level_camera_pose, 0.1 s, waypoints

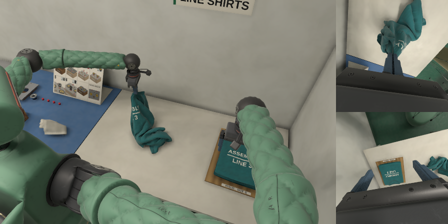R 245 735 518, 0 100 0, -94 0 33, 110. L -191 959 1106, 0 100 0, -16 0 -99, 2. Base. Camera 2059, 0 72 70, 100 0 0
R561684380500600500406500533110 L452740526500600500484500401002 B500500500

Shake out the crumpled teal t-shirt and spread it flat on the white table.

R560683380 L452740527500600501483501401005 B500501500
